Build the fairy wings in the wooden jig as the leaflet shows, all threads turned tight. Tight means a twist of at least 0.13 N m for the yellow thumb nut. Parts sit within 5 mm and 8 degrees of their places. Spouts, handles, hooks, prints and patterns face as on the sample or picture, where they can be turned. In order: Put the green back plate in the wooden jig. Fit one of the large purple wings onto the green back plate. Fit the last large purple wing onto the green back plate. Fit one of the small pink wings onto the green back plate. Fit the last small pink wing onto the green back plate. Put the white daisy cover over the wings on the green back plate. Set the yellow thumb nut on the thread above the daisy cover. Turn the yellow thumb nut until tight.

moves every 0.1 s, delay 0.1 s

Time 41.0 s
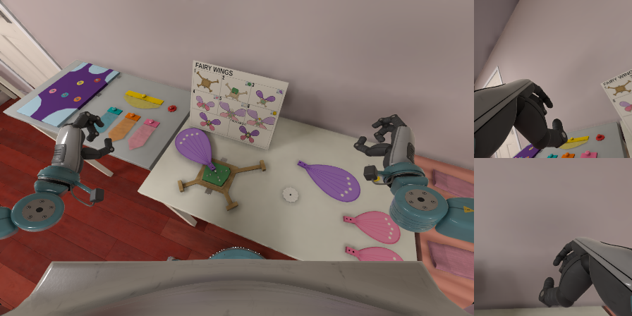C560 R590595323482558580565446554017t517525606i517570608m506544574e637549237 L418595326521557579517578439016t517475607i517431608m506457574e367544237 E500560

R500500500500500500500
B499499499
B497495492
B494487480
B490478465
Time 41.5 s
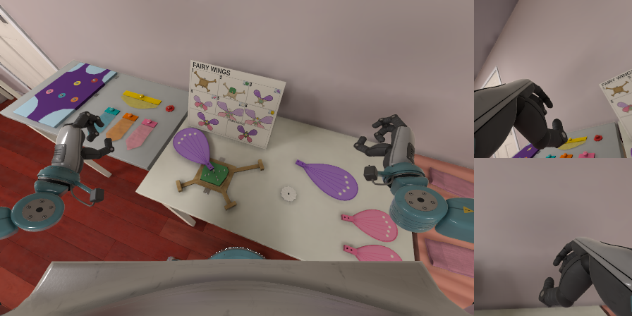C560 R591595323482558580565446554017t517525606i517570608m506544574e636549238 L418595326521557579517577439016t517475607i517431608m506457574e367544236 E500560

B485470452
B481464442
B479459435
B478457430
B477456428
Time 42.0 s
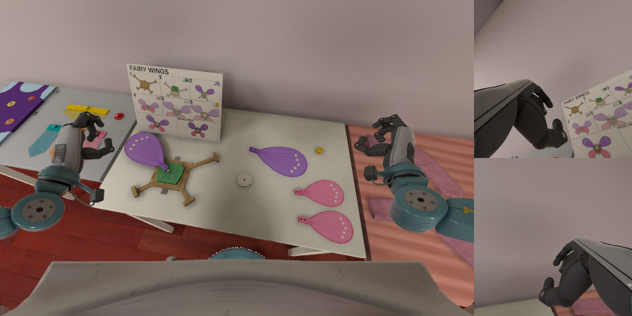C560 R590595323482557580565446554017t517525606i517570608m506544574e633549242 L418595326521557579517578439016t517475607i517431608m506457574e364544234 E500560

R500500500 B477457430
B479460435
B482465442
B485471453
B489479466
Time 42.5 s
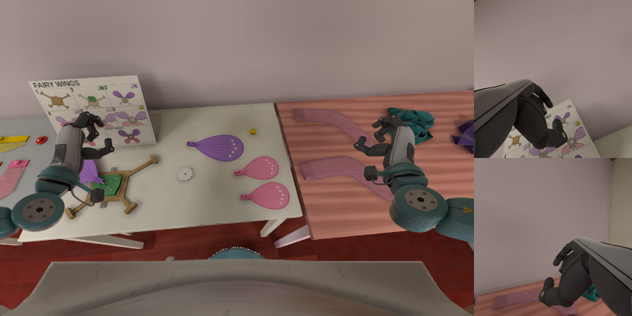C560 R590595323481557580565446554017t517525606i517570608m506544574e634549240 L418595326521557579517578439016t517475607i517431608m506457574e365544235 E500560

B494488480
hold
hold
hold
hold
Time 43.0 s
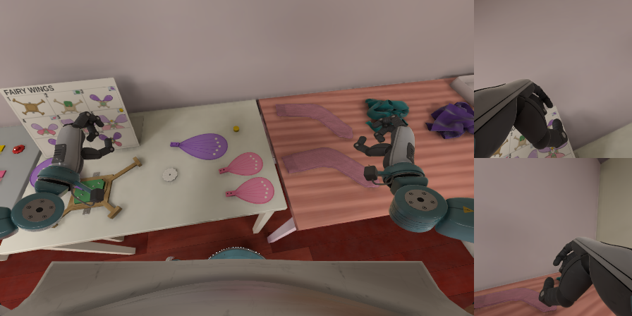C560 R591595323482557580565446554017t517525606i517570608m506544574e637549237 L418595326521557579517578439016t518475607i517431608m506457574e368544237 E500560

hold
hold
L504504504496501500500
L509508508492502500500
L514512512488503500500
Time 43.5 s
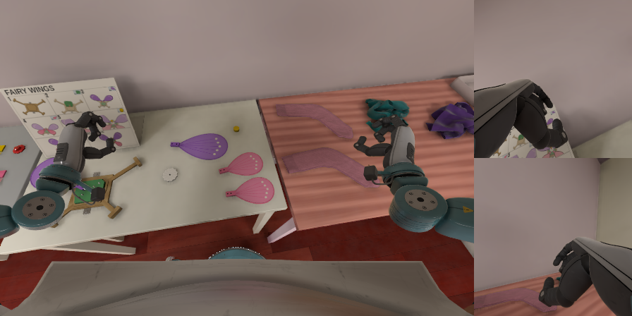C560 R591595323482557580565446554017t517525606i517570608m506544574e637549237 L419596327522560577516575436016t518475607i517431608m506457574e367544237 E500560

L516515515485504500500
L518517516483505500500
L519518517482505500500
L519518517482505500500
L519518516482505500500
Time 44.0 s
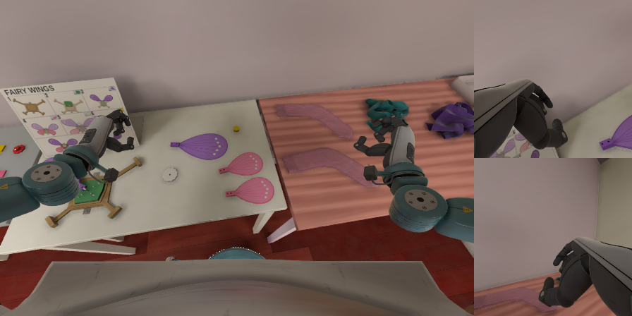C560 R590595323482557580565446554017t517525606i517570608m506544574e637549237 L428606334526579555510554416016t517475607i517431608m506457574e369552240 E500560

L519518516482505499500
L519519517482505499500
L519519517483505499500
L519520517483506499500
L519523516482506498500
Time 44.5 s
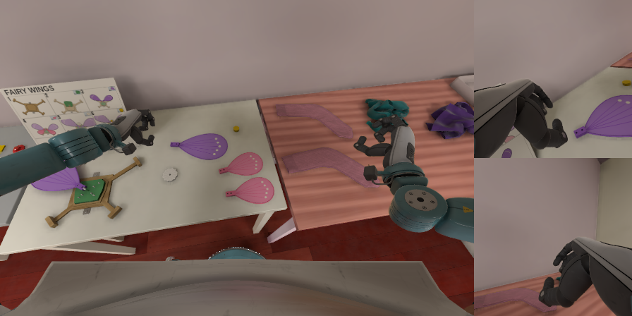C560 R591595323482557580565446554017t517525606i517570608m506544574e637549237 L438615341531591528503528404016t517475607i517431608m506457574e375561253 E500560

L519527516483505498500
L516531513486504499500
L511533509490503499500e517509522
L506530505495502499500
L502523502498501500500
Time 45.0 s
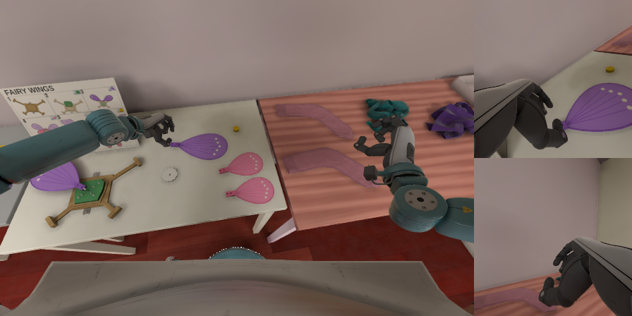C560 R590595323482557580565446554017t517525606i517570608m506544574e637549237 L447631348534594499495501400016t517475607i517431608m506457574e384567268 E500560

L500514500
hold
hold
hold
hold
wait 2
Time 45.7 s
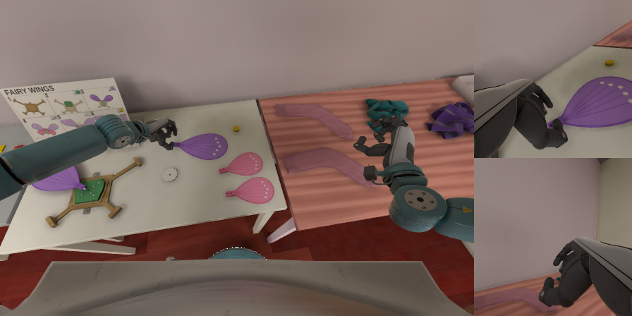C560 R590595323482557580565446554017t517525606i517570608m506544574e637549237 L448636348534594498494500400016t517475607i517431608m506457574e387569270 E500560

hold
L500505501
L501511501500499499500
L501517500
L501520500
L501517500
L500511500
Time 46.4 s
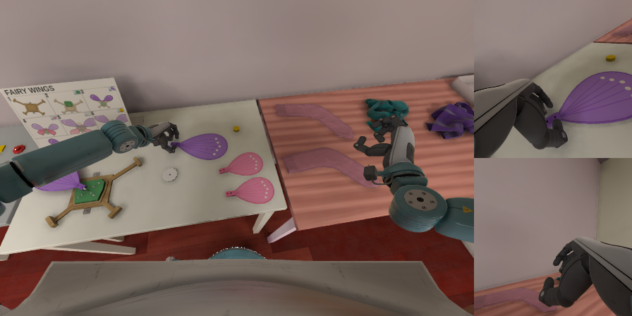C560 R591595323482557580565446554017t517525606i517570608m506544574e637549237 L448642348535594498495500400016t517475607i517431608m506457574e389572270 E500560

L500505500
hold
Lt500497500i500503500
Lt500495500i500505500
Li500505500
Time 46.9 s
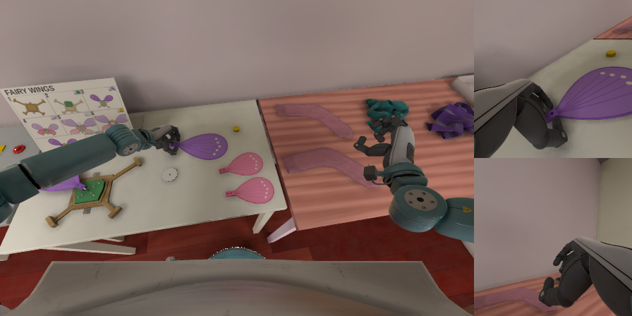C560 R591595323482557580565446554017t517525606i517570608m506544574e637549237 L448645348535594498495500400015t518475606i517431608m506457574e390573270 E500560

Li501505500
Li501505500
Lt500498500i501505500
Lt500498500i501505500
Lt499497500i500505500
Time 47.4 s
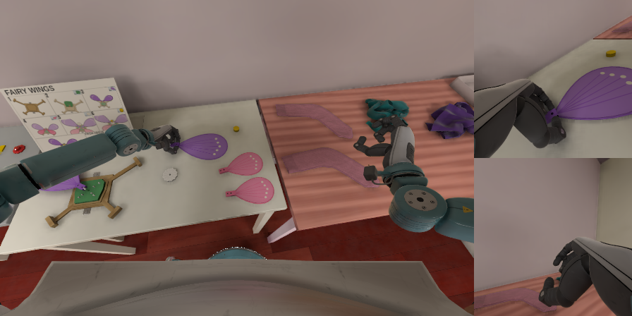C560 R590595323482557580565446554017t517525606i517570608m506544574e637549237 L448645348535594498495500400006t518469606i518440608m506457574e390574270 E500560

Lt500501500i500501500
Lt500494497i501506496m500500498
Lt501487493i502512492m500500497
Lt502481490i503516489m500500497
Lt501484492i503515491m500500497
